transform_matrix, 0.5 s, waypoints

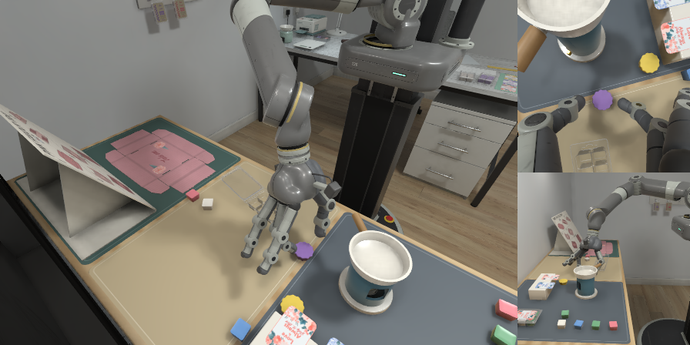R 613 124 58, 12 32 -94, 96 -27 3, 55, tips 0 -44 175, 30 121 160, 0 34 177, -30 122 158. Base. Camera 954 297 535, -58 -51 -63, -66 75 0
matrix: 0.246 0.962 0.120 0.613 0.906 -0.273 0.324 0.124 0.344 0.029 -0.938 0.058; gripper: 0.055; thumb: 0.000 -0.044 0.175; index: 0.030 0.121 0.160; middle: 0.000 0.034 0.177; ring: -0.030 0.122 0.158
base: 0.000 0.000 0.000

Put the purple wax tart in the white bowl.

matrix: 0.255 0.959 0.124 0.613 0.904 -0.282 0.322 0.124 0.344 0.030 -0.939 0.050; gripper: 0.056; thumb: 0.000 -0.041 0.176; index: 0.030 0.125 0.156; middle: 0.000 0.038 0.178; ring: -0.030 0.125 0.157
